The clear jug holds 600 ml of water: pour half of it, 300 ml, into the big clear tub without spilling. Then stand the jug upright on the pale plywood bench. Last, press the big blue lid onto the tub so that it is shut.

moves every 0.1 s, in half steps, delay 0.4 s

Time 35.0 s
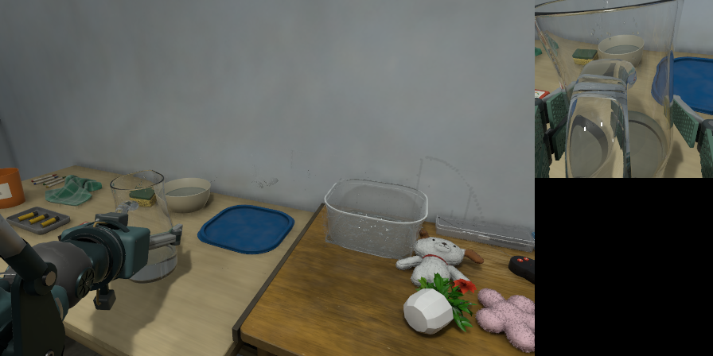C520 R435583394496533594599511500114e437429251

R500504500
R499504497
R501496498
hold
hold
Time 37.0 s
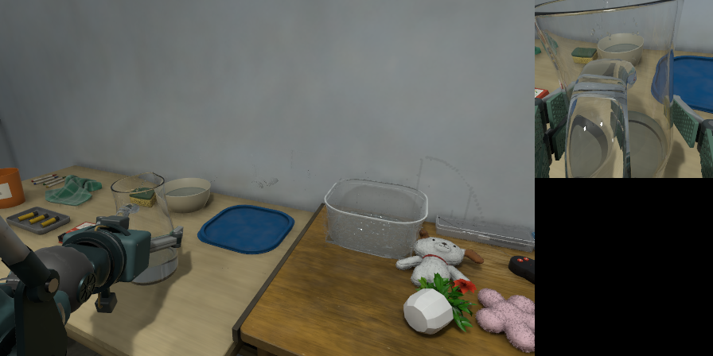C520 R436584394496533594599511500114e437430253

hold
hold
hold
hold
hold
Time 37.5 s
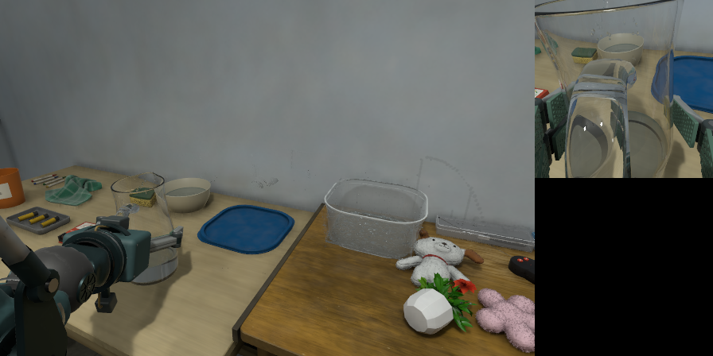C520 R436584394496533594599511500114e437430253

hold
hold
hold
hold
hold
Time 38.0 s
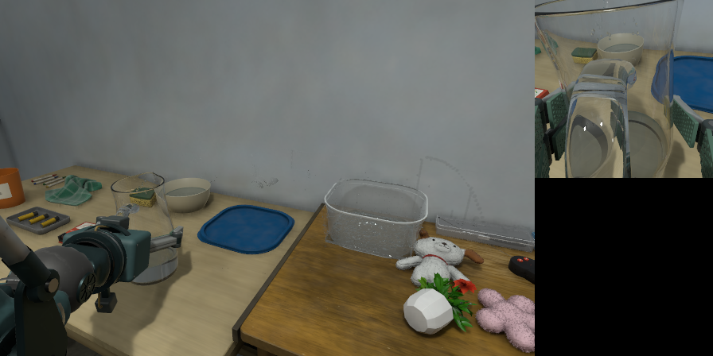C520 R436584394496533594599511500114e437430253

hold
hold
hold
hold
hold
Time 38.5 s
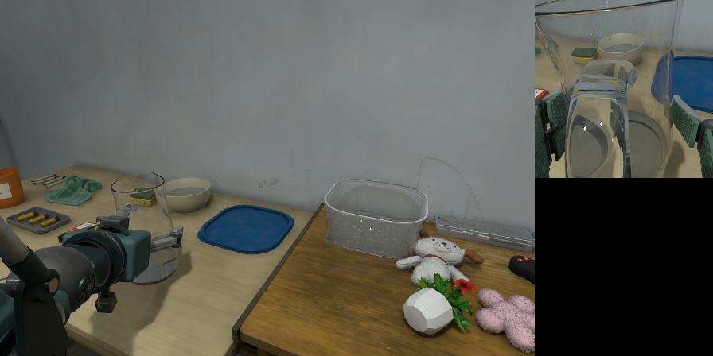C520 R436584394496533594599511500114e437430253

hold
hold
hold
hold
hold
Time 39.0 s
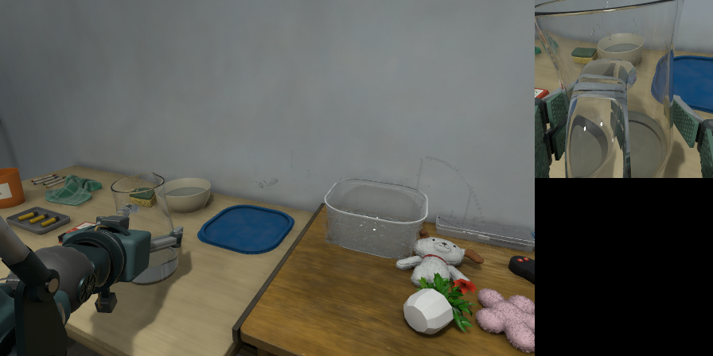C520 R436584394496533594599511500114e437430253

hold
hold
hold
hold
hold
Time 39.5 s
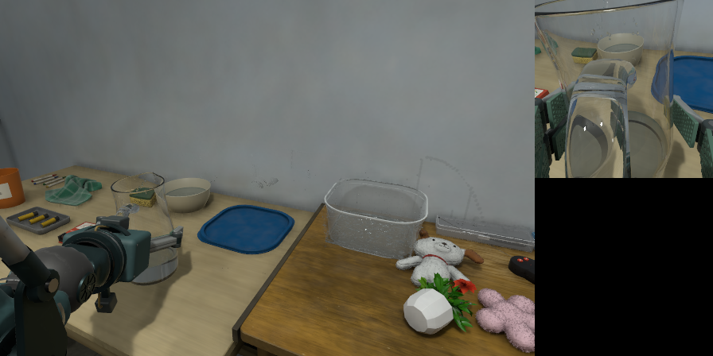C520 R436584394496533594599511500114e437430253

hold
hold
hold
hold
hold
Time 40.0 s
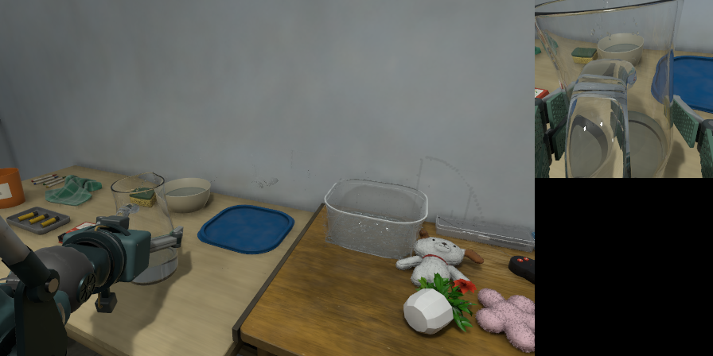C520 R436584394496533594599511500114e437430253

hold
hold
hold
hold
hold
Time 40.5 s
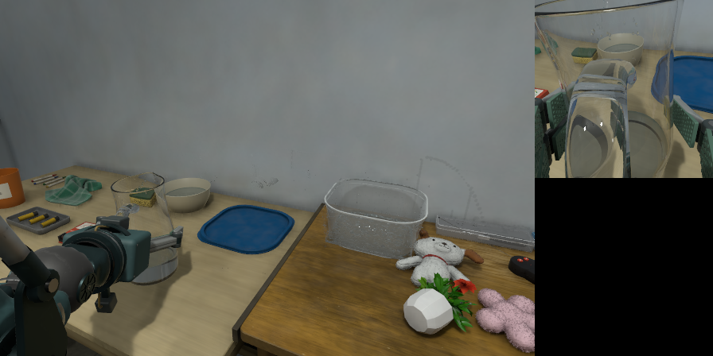C520 R436584394496533594599511500114e437430253

hold
hold
hold
hold
hold
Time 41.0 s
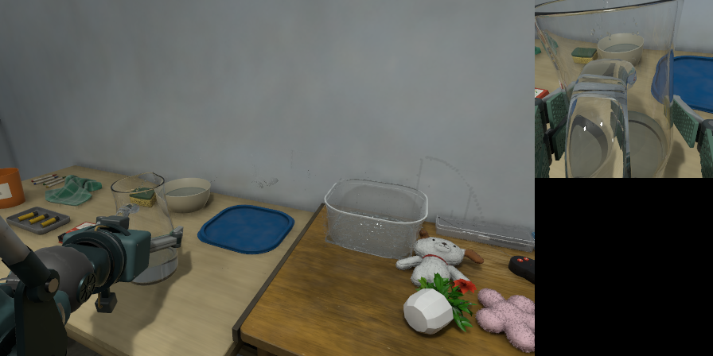C520 R436584394496533594599511500114e437430253

hold
hold
hold
hold
hold
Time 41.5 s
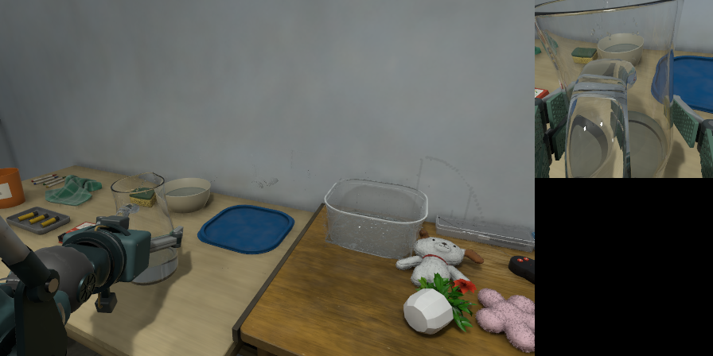C520 R436584394496533594599511500114e437430253

hold
hold
hold
hold
hold
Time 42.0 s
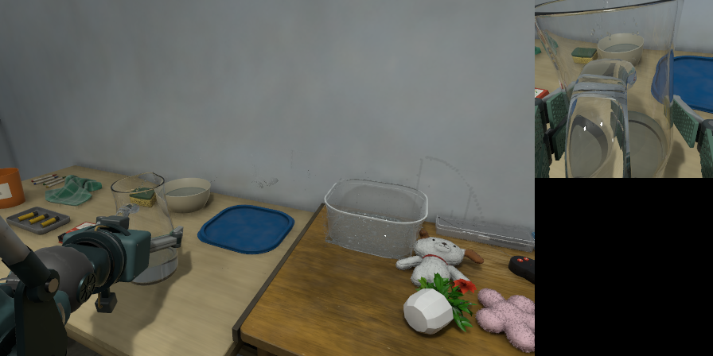C520 R436584394496533594599511500114e437430253

hold
hold
hold
hold
hold
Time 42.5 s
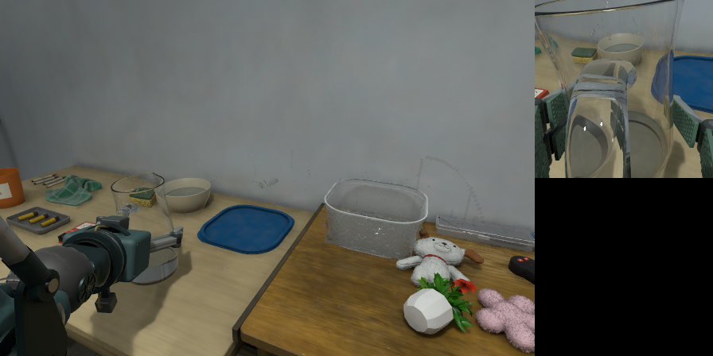C520 R436584394496533594599511500114e437430253

hold
hold
hold
hold
hold
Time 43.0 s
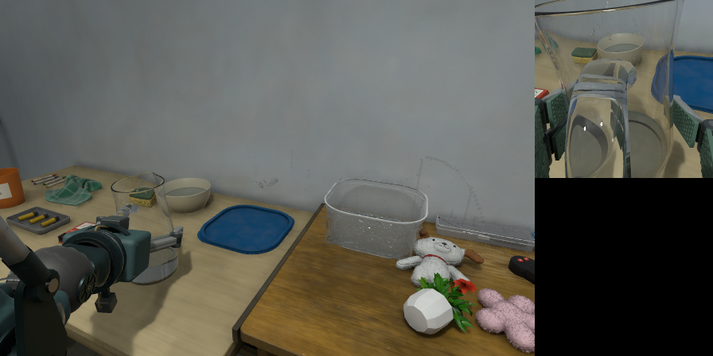C520 R436584394496533594599511500114e437430253

hold
hold
hold
hold
hold
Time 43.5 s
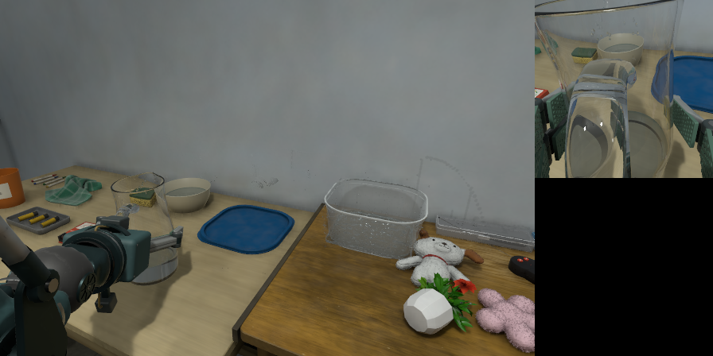C520 R436584394496533594599511500114e437430253

hold
R499496497
R498500499501500498537
hold
hold
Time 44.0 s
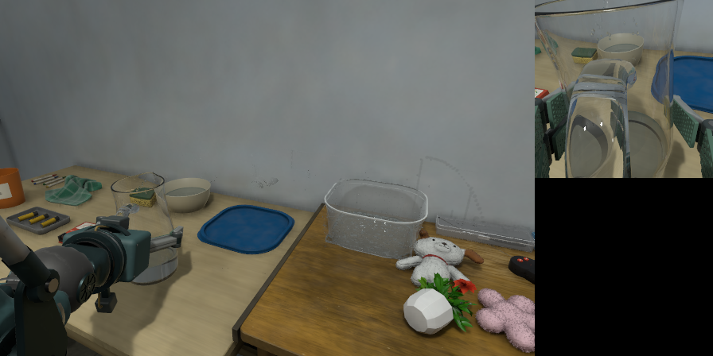C520 R436584394496533594599511500114e437430253

R500502500
hold
hold
hold
hold
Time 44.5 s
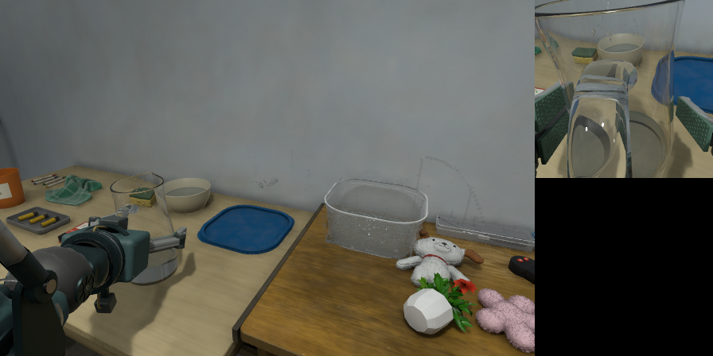C520 R435584394497533594599510500144e437430253

hold
R501496487500500500508
R500490470500500500513
R500482445
R500478430498500499500
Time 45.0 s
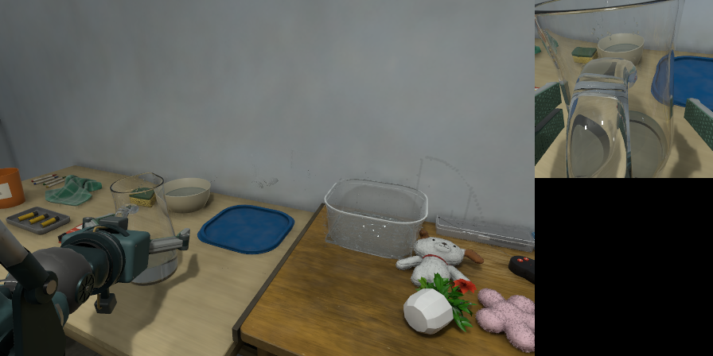C520 R435584394497533594599510500151e437430254

R501472426494500498500
R500472435491500496500
R500472439489500495500
R501472446489498495500
R501472452487498494500
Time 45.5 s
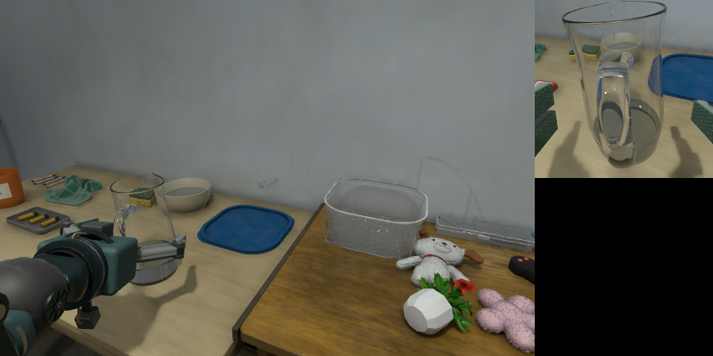C520 R435580381497534594600510500164e437426242

R499472456485500494500
R502472455485500494472
R511472455485504496500
R520472454484506497460
R537476459483512499460
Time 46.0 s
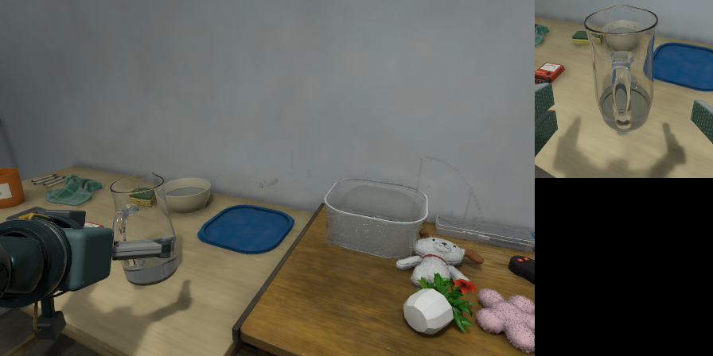C520 R435572365498546589600505500164e436420206

R557482470483522499460
R568488479482528501460
R574490484481530503460
R575494487481530503460
R573496492482532501460
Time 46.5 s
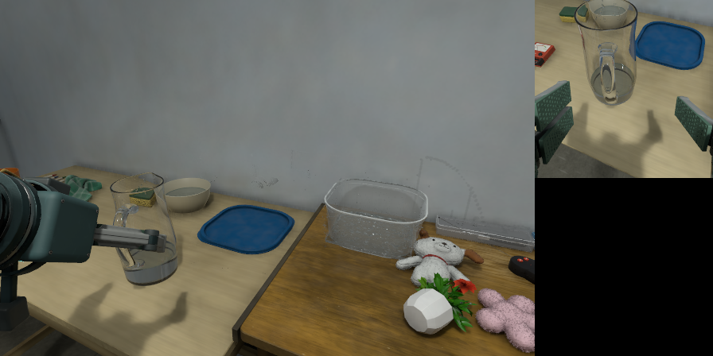C520 R442565353505562579600501492124e435423172

R568500510481532503460
R560508528482530507461
R553514545481530509500
R547520557480530511475
R544522565480528511500
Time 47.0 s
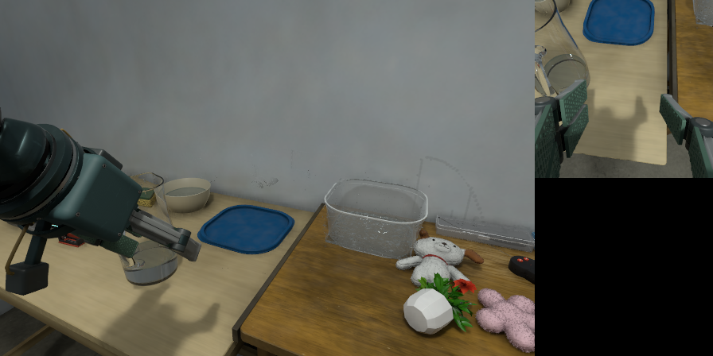C520 R462562349521575562594502466086e433424167

R544522565481528514493
R542520564481528514500
R542520564481526514500
R542520564482526512500
R540522563482526512500
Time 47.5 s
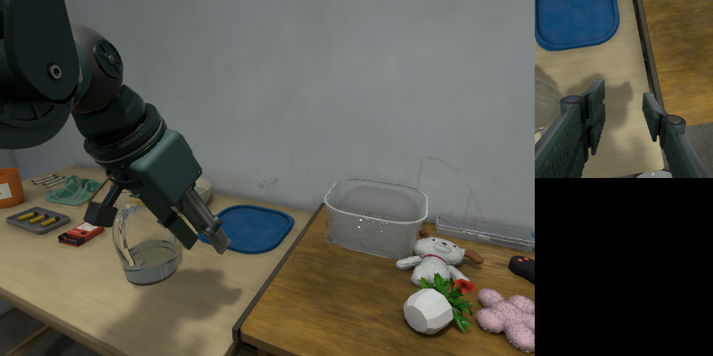C520 R476567363526588541581503442046e435420194

R535528570483526514500
R531534574487526516497
R524540580488526517500
R523544582490526518500
R521546583492524518500
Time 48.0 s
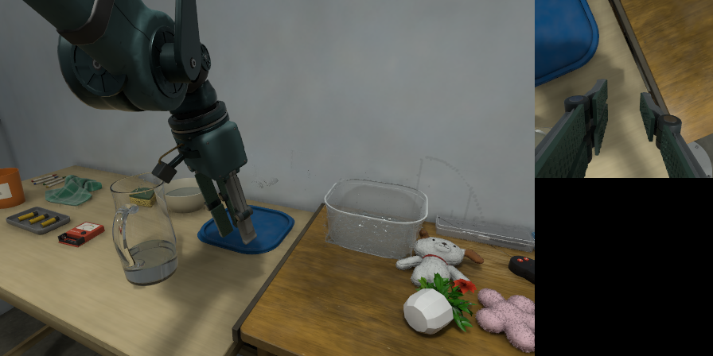C520 R487573381520596518563501422043e442423228

R518542575493522517500
R512532558495518511500
R508520538499510508500
R503508519500504504500
R502502505502502501500
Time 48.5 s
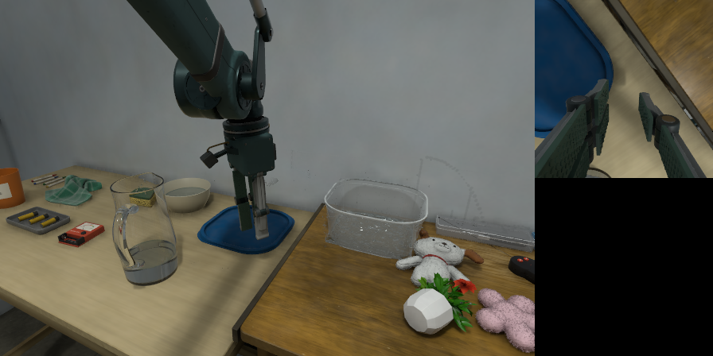C520 R494585403506600503542500409040e452435262

hold
R500500500
hold
hold
hold
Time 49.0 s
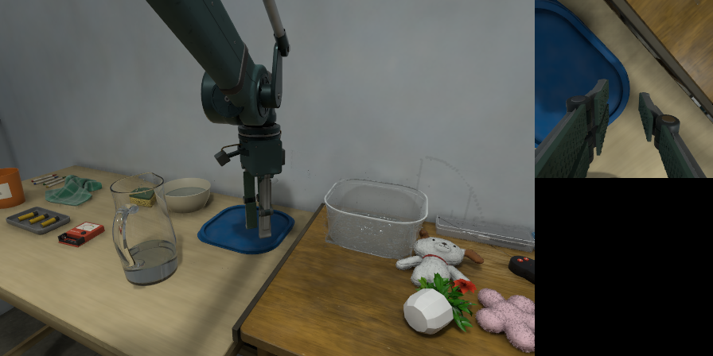C520 R496589410500600500534500406040e457442274

hold
hold
hold
hold
hold
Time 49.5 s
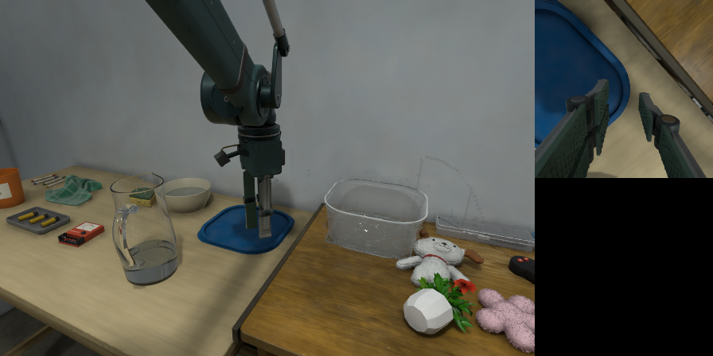C520 R496589411501600501535500406040e457441274

hold
hold
hold
hold
hold
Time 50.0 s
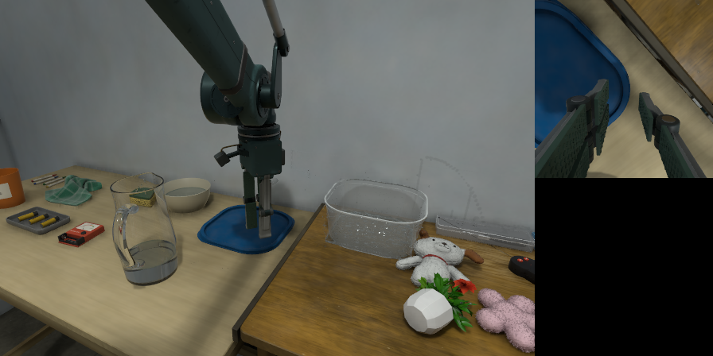C520 R496589411501600501535500406040e457441274

hold
hold
hold
hold
hold
